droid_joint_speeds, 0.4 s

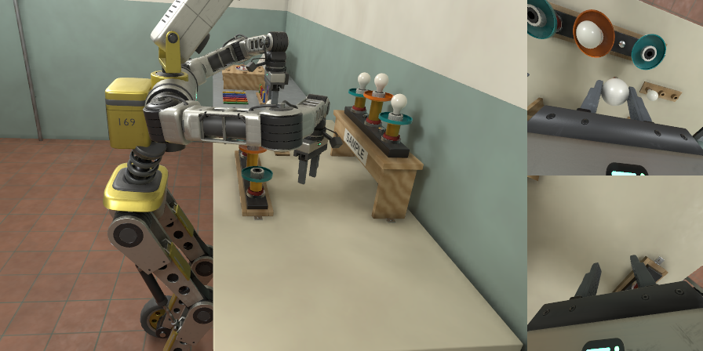R joints 100 36 -99 103 -83 85 108, 436 -128 122, 0 0 -100, -68 -73 0, 53. L joints 109 44 -83 115 -69 102 -103, 361 152 247, 0 0 -100, -5 100 0, 43. Torso joints 377. Base. Camera 153 -1155 618, 13 89 -43, 99 -12 7

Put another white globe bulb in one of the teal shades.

[0.00, 0.00, 0.00, 0.00, 0.00, 0.00, 0.00, 0.52, 0.14, -0.71, 0.07, -0.22, 0.18, -0.07, 0.21, 0.67, 0.000, 0.000, 0.000, 0.000]
